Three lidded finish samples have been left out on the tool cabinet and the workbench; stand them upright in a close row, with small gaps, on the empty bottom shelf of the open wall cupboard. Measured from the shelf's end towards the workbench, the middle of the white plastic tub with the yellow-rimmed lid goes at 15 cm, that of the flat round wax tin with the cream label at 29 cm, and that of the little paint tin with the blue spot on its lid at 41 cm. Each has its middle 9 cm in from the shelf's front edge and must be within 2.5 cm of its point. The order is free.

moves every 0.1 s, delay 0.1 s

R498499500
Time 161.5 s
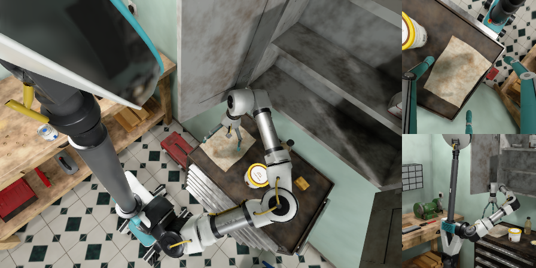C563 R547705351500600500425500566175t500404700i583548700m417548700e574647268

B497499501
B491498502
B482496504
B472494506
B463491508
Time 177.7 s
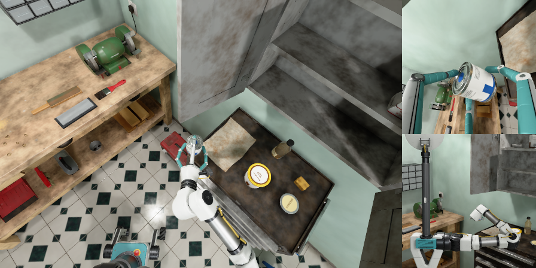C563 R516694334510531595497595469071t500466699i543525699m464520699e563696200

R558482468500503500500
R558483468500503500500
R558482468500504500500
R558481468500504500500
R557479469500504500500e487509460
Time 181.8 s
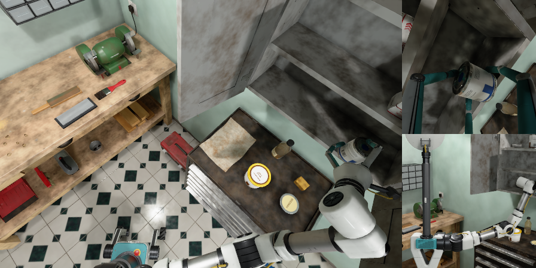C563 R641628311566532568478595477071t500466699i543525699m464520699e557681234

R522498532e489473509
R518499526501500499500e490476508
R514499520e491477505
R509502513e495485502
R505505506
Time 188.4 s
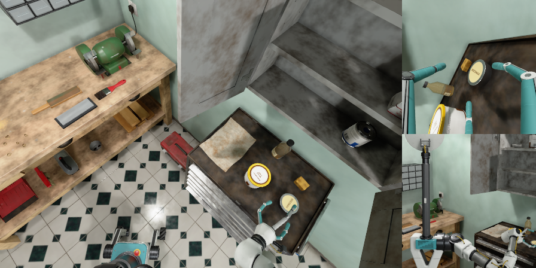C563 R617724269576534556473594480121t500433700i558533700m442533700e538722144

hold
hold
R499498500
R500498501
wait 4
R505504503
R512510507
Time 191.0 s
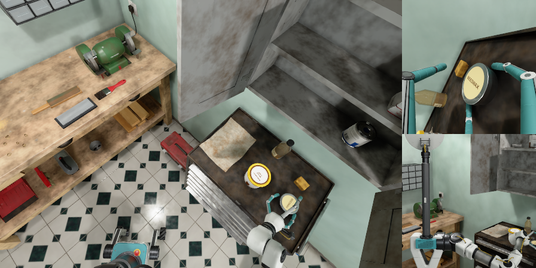C563 R634735280576535555472594480110t500439700i554531700m447531700e547721156

R499498499t500512500i500501500m510494500
R499497499500500500500t500512500i502501500m500501500
Rt500501500i498499500m501500500
R499496499t500501500i491495500m506497500
R498488499t500504499i485492499m512493499
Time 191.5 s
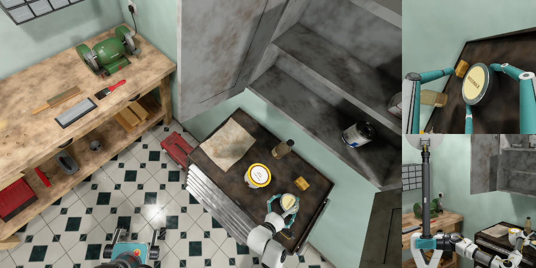C563 R634735280576534556473594480095t500453700i552529700m452528700e547721156

R498477500t500509499i483491499m515491499
R497464501i484492499
R495456502m515494499e507491506
R490449505500499500500
R483445509500498500500
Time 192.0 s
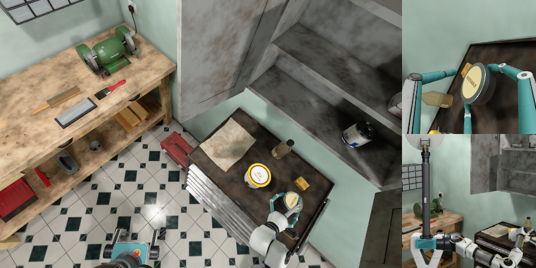C563 R633723280576534556472594480085t500461699i549525699m452523700e549717158

R477442513500497500500e511488517
R474441515500497500500e513489521
R473441516500497499500e514489524
R473441517500497499500e514487527
R472440517501497499500e514486529
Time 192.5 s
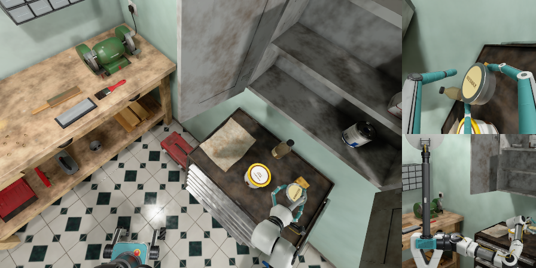C563 R624700287573535558473594478085t500461699i549525699m452523700e554712166

R472440517501496500500e514485532
R472440516e514483536
R473440516500497500500e513482538
R473440517500497500500e512482542
R474440517500496499500
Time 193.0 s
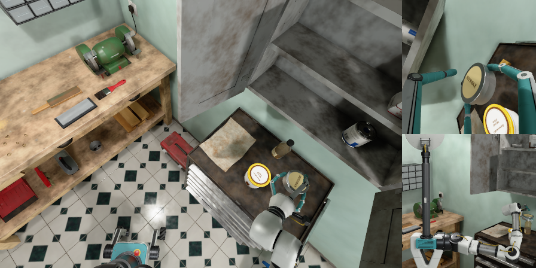C563 R613675295570535562474594477085t500461699i549525699m452523700e560704182

R476440518
R478439519500497499500
R480439520501497500500
R482440520501497500500
R484444519
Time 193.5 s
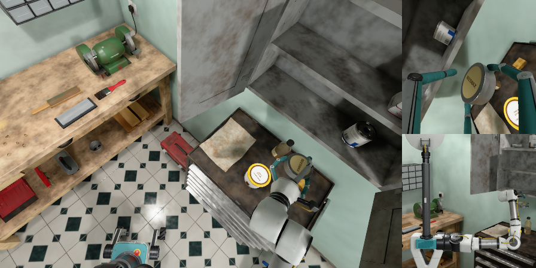C563 R604650304567535566475594476085t500461699i549525699m452523700e563694205

R486449517500498499500
R488457515e493475534
R490463511500498499500e494480524
R492471508
R493478506
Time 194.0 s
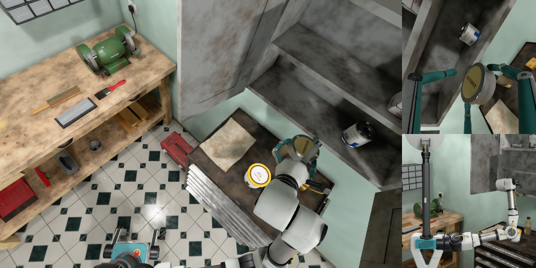C563 R599631311565535568476594475085t500461699i549524699m452523700e561683221

R496487503
R498493501501500500500
hold
hold
hold
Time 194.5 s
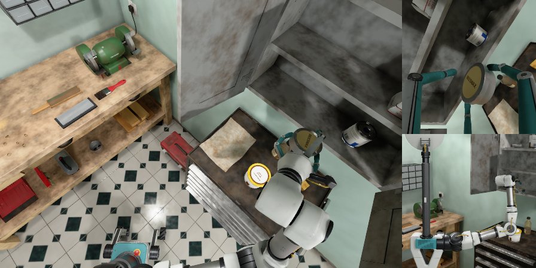C563 R598627313565534568476594475085t500461699i549524699m452523700e560681224

hold
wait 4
R505498505
R512499513
R521500523
R527501530
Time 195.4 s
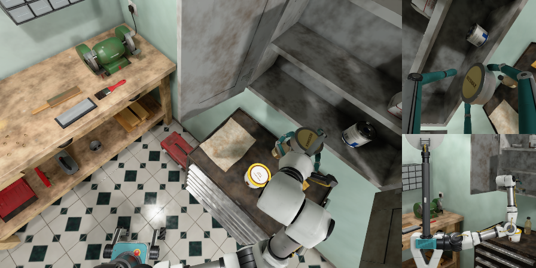C563 R601627316565534568476594475085t500461699i549524699m452523700e560680225

R531501533
R532501535
R533501536
R534501536
R532501535
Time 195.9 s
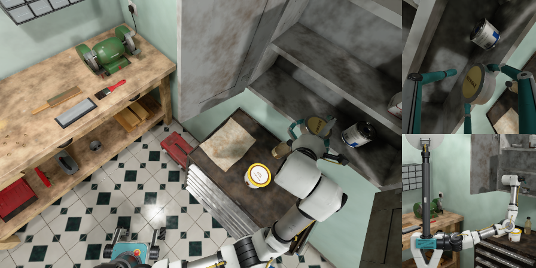C563 R615629331564535568476594475085t500461699i549524699m452523700e557677234

R530501532
R526500528
R522500524
R516501517
R510504512500501499500
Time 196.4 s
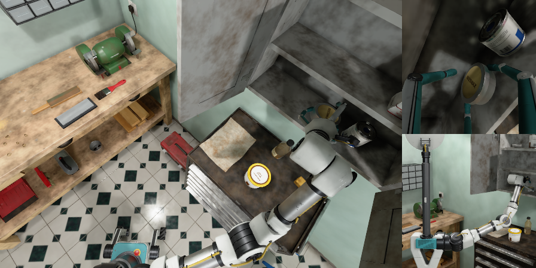C563 R628630344564535568476594475085t500461699i549524699m452523700e552671243

R505506505
R501508502
hold
R498502498t500499500
Rt500494501i490498500m510499500
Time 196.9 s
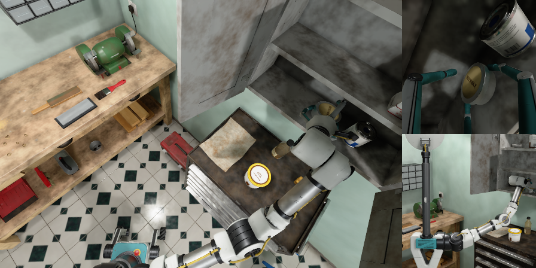C563 R631633347565534567476594475085t500461699i549524699m452523700e552673243

Rt500483501i500504500m500505500
Rt500477501i506507500m493508500
Rt500483500i506506500m492508500
Ri506505500
Ri502502500
